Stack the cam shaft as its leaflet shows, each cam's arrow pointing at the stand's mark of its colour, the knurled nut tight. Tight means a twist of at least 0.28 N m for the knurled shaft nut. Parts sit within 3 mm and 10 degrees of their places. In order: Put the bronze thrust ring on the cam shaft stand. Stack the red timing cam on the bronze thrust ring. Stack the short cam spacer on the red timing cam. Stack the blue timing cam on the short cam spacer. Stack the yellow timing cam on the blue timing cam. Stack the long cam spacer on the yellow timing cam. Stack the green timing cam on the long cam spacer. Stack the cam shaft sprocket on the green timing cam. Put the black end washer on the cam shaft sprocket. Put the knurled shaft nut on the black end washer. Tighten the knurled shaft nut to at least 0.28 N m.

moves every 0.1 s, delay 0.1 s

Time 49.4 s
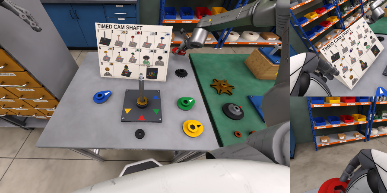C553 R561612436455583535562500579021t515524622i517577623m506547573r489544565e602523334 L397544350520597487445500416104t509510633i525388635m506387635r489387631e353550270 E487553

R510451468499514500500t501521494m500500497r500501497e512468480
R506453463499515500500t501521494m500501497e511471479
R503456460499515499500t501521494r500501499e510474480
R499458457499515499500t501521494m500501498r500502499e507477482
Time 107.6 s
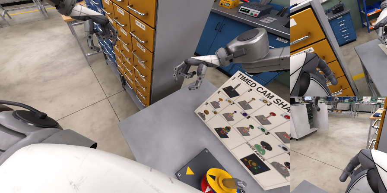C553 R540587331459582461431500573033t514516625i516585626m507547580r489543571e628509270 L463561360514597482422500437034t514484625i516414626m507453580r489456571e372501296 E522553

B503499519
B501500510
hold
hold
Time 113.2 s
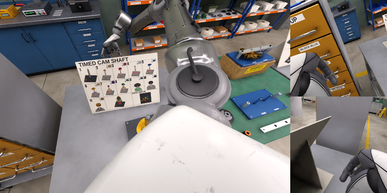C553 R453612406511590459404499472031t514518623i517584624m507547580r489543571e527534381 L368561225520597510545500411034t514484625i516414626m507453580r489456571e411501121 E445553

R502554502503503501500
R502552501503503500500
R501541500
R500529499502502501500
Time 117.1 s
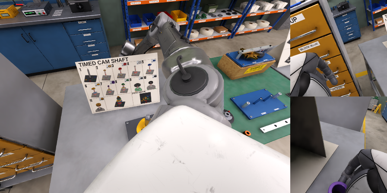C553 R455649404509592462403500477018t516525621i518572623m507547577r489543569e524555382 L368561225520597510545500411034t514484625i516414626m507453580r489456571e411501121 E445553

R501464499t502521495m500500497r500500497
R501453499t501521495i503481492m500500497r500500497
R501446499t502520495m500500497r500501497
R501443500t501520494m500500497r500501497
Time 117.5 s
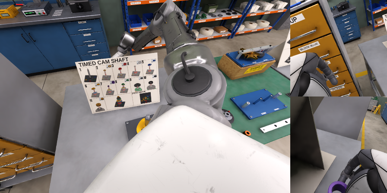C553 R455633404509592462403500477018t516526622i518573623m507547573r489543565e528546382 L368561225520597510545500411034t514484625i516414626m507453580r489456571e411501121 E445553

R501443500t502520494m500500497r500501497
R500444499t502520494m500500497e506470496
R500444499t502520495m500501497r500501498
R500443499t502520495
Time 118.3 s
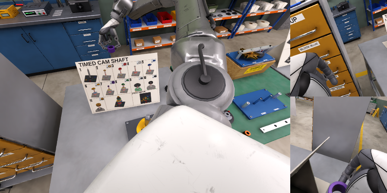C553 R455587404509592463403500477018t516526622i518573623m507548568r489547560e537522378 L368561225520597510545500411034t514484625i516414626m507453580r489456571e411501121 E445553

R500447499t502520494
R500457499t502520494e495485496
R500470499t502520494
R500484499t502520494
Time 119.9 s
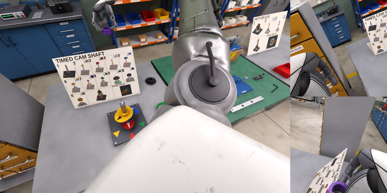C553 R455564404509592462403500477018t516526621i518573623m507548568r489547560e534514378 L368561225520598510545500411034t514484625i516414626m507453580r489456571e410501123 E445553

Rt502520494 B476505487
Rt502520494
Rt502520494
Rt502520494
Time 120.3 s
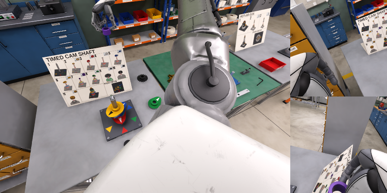C553 R454565404509592462403500477018t516526621i518573623m507548568r489547560e536514377 L367561226520597510545500411034t514484625i516414626m507453580r489456571e409502122 E445553

Rt502520494
Rt502520494
Rt502520494
Rt502520494
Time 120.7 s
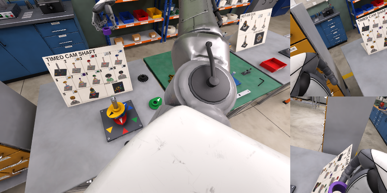C553 R455565404509592462403500477018t516526621i518573623m507548568r489547560e538514376 L368561225520597510545500411034t514484625i516414626m507453580r489456571e411501121 E445553

Rt502520494
Rt502520494
R500499499t502520494
Rt502520494
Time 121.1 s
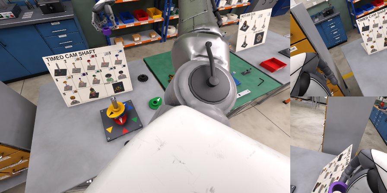C553 R455565404509592462403500477018t516526621i518573623m507548568r489547560e538514376 L368561225521597510545500411034t514484625i516414626m507453580r489456571e411501121 E445553

Rt502520494 E514500
Rt502520494 E538500
Rt502520494 E562500
Rt502520494 E571500
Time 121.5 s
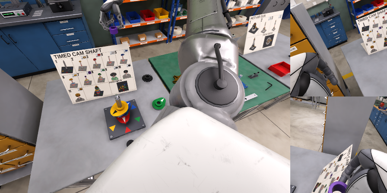C553 R469565407506592461401500485018t516526621i518573623m507548568r489547560e549514372 L368561236521597508538500407034t514484625i516414626m507453580r489456571e402501129 E449553

Rt502520494 E556500
Rt502520494
Rt502520494
Rt502520494
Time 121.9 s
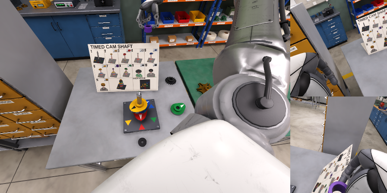C553 R508565409497592461400500507018t516526621i518573623m507548568r489547560e579514357 L372561265522597503516500401034t514484625i516414626m507453580r489456571e382501153 E462553

Rt502520494
Rt502520494
Rt502520494
Rt502520494
R500505493t502520494
R499513485t502520494
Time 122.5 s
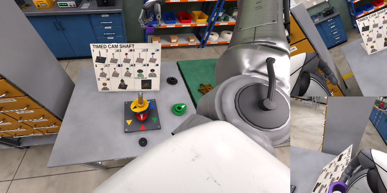C553 R509565409497592461400500508018t516526621i518573623m507548568r489547560e580514357 L372561266522597503515500401034t514484625i516414626m507453580r489456571e381501154 E463553

R499520473t502520494
R498523463t502520494
R497523456t502520494
R496522452t502520494
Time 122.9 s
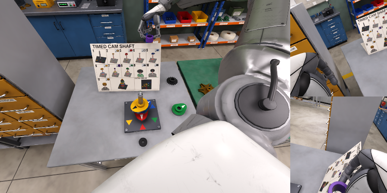C553 R508574397497592461400501508018t516526621i518573623m507548568r489547560e587514353 L372561266523597503515500401034t514484625i516414626m507453580r489456571e381501154 E463553

R496520450t502520494
R496517450t502520494
R496515449t502520494
R496513449t502520494
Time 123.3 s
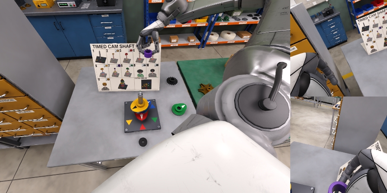C553 R506583377497592461400501508018t516526621i518573623m507548568r489547560e597516347 L372561266523597503515500401034t514484625i516414626m507453580r489456571e381501154 E463553

R496511448t502520494
R496509448t502520494
R497507448t502520494
R497505449t502520494
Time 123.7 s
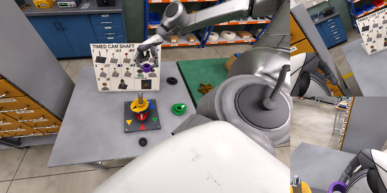C553 R503588356497592462400500508018t516526621i518573623m507548568r489547560e603517342 L372561266523597503515500401034t514484625i516414626m507453580r489456571e381501154 E463553

R497503457t502520494
R497501469t502520494
R499500483t502520494
R500499493t502520494
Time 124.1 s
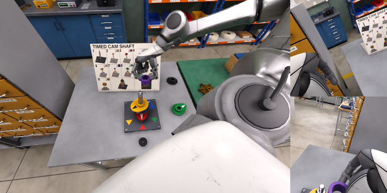C553 R501589340497592461400500508018t516526621i518573623m507548568r489547560e607518339 L372561266523597503515500401034t514484625i516414626m507453580r489456571e381501154 E463553

Rt502520494
Rt502520494
Rt502520494
Rt502520494
Rt502520494
R501500499t502520494
Rt502520494
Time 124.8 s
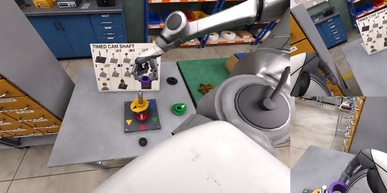C553 R501589339497592461400500508018t516526621i518573623m507548568r489547560e607518339 L372561266523597503515500401034t514484625i516414626m507453580r489456571e381501154 E463553

Rt502520494
R501499499t502520494
Rt502520494
R499499496t502520494i504481492
R493501489t502520494
R488504482t501520494
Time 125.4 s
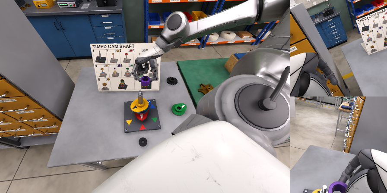C553 R501589339497592461400500508018t516526621i518573623m507548568r489547560e607518339 L372561266522597503515500401034t514484625i516414626m507453580r489456571e381501154 E463553

R487510480500500499500t502520494i502481492
R489515482t502520494
R495519489t502520494
R499521496t502520494
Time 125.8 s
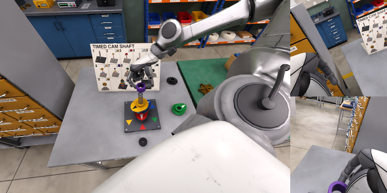C553 R496594332498592461400501508018t516526621i519573623m507548568r489547560e602517344 L372561266523597503515500401034t514484625i516414626m507453580r489456571e381501154 E463553

R502521499t502520495
R501523500t502520495
R501532500t502520494
R501537499t502520494
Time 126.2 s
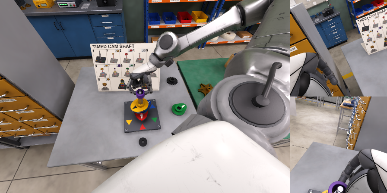C553 R496603331498592461400501508018t516526621i518573623m507548568r489547560e598519347 L372561266522597503515500401034t514484625i516414626m507453580r489456571e381501154 E463553

R501531499t502520494
R501520499501500501500t502520494
R501509499t502520494
Rt502520494
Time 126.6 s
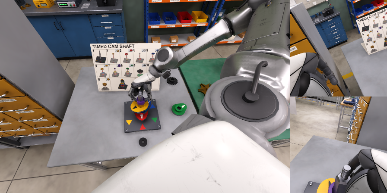C553 R496616331498592461400501508018t516526621i518573623m507548568r489547560e595525352 L372561266523597503515500401034t514484625i516414626m507453580r489456571e381501154 E463553

Rt502520495
Rt502520495
Rt501513497i501487496
Rt500503499i500497499
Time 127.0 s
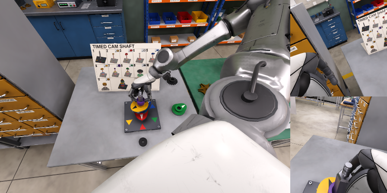C553 R496617331497592461400500508018t516526621i518573623m507548568r489547560e595525352 L372561266523597503515500401034t514484625i516414626m507453580r489456571e381501154 E463553

R501497502t500499500i501500500
R501494511i501500500
R502491521t500499500i500500499
R503488526i500500499
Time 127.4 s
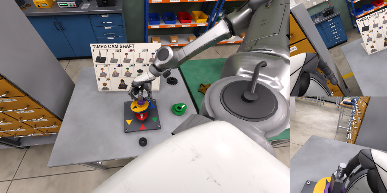C553 R496615334497592461400500508021t515524621i519574624m507548568r489547560e595525352 L372561266523597503515500401034t514484625i516414626m507453580r489456571e381501154 E463553

R506488529499498500500t499496500i499506500m500499503r500499503
R512490531498495500500t499493503i499509502m500500506r500499505
R521494532498491500500t498493503i498510503m500500506r500499506
R532500529497486500500i499506503m500500507r500499506
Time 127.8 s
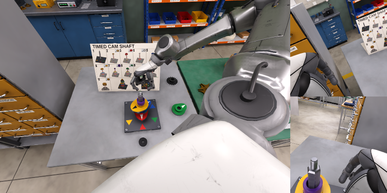C553 R499611345499592460400501504026t515521622i518579624m507547571r489546563e598525350 L372561266523597503515500401034t514484625i516414626m507453580r489456571e381501154 E463553

R541505523496483500500t499498501m500499506r500499505e501502500
R547511512496482499500r500498504
R549515502496481498500m500500502
R548520492495481497500m500500501
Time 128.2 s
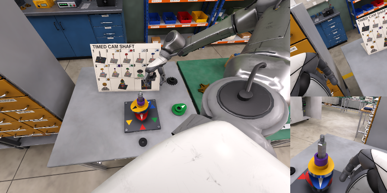C553 R518614354509589456402500479033t514516625i517585627m507547579r489544570e600526348 L372562266523597503515500401034t514484625i516414626m507453580r489456571e381501154 E463553

R545523486495481497500
R542527482496481497500
R539531480496481497500
R536535481496481497500
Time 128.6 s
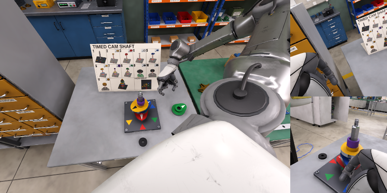C553 R534622350521586455410500457034t514516625i517585627m507547580r489543571e601529348 L372562266522597503515500401034t514484625i516414626m507453580r489456571e381501154 E463553

R530535484496482497500
R521529489498486497500e483514514
R513521493499491497500
R506510497500495498500
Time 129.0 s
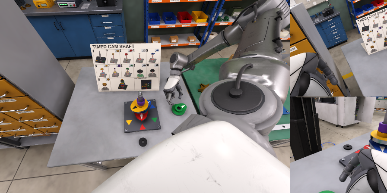C553 R548637343536583457424500435034t514516625i517585627m507547580r489543571e596535353 L372562266522597503515500401034t514484625i516414626m507453580r489456571e381501154 E463553

R502503498
hold
hold
R506506493t500501500
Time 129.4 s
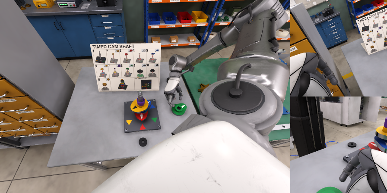C553 R549639343538582458425500433034t514516625i517585627m507547580r489543571e594536354 L372562266522597503515500401034t514484625i516414626m507453580r489456571e381501154 E463553

R510512488t500504500i500497499
R511516487t500501499i499499499
R508517490t500502500i500498500
R505516494500500501500t500505499i501495499m500500497r500500498
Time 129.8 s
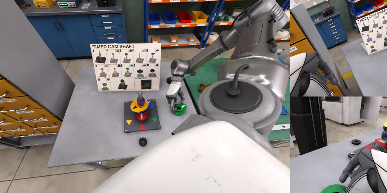C553 R552644339538582458425501433031t514518624i516584626m507547580r489543571e595538354 L372562266522597503515500401034t514484625i516414626m507453580r489456571e381501154 E463553

R502513498t500508499i501492498r500500497
R500507499t500506499m500500496r500500497
Rt499495500i499505500m500500503r500500502
Rt499493500i499507501
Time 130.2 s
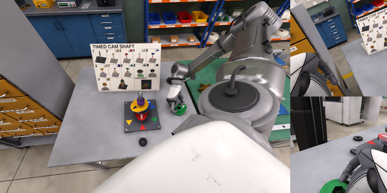C553 R553649338538582458425500433023t515523624i517578624m507547577r489543568e594541355 L372562266523597503515500401034t514484625i516414626m507453580r489456571e381501154 E463553

Rt499493500i499508501
Rt500498499i500500499
Rt501504499i501495498
R501501500t501506499
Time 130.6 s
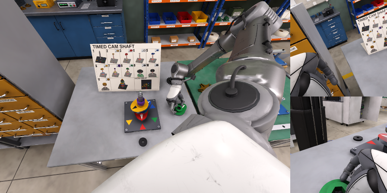C553 R553649338538583458425500433032t514517623i516584624m507547580r489543571e595541355 L372562266522597503515500401034t514484625i516414626m507453580r489456571e381501154 E463553

Ri501496499
R500500499t500502500i500495500
R500500499
R500501499t499500500i500497499m500500499
Rt500509499i501490497m500500497r500500498
Rt501517497i503483494m500500496r500500497
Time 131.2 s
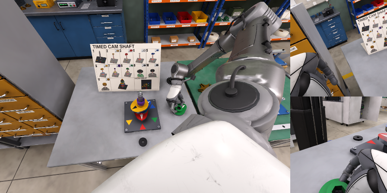C553 R553649338538583458425500433024t515522622i517578624m507547580r489543571e594541355 L372562266522597503515500401034t514484625i516414626m507453580r489456571e381501154 E463553

Rt501519496i503482493r500500497
Rt502521494i504479492m500500497r500500497
Rt501520494m500500497r500500497
R501499500t501520495m500500497r500500497
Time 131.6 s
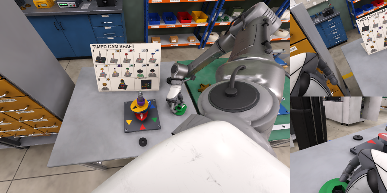C553 R553649338538583458425500433021t515524622i518576623m507547575r489543567e594541355 L372562266523597503515500401034t514484625i516414626m507453580r489456571e381501154 E463553

R501495499t501520495m500500497r500501497
R500489499500501500500t501520495m500500497r500501497
R499476499500502500500t501519495i502481493m500500497r500501497
R497465500500504500500t502521494i503480492m500500497r500501497
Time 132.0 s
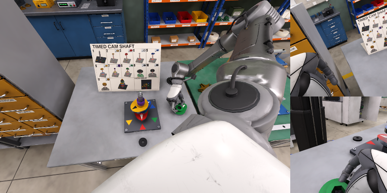C553 R553647338537583458425500434022t515523622i518576623m507547572r489544563e595540354 L372561266522597503515499401034t514484625i516414626m507453580r489456571e381501154 E463553

R493455503500510500500t502521494i503480492m500501497
R490451506500515500500t502521494r500501499
R487452508499518500500t502521494m500501498r500502499
R484455510499518500500t502521494
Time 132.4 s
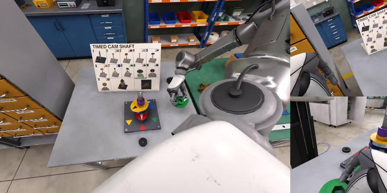C553 R550631340531583454417500444022t515524622i518576623m507548568r489545561e603531347 L372561266522597503515500401034t514484625i516414626m507453580r489456571e381501154 E463553

R482457511499518500500t502521494
R480458511500518500500t502521494
R477460511500518500500t502521494
R475461509500518500500t502521494
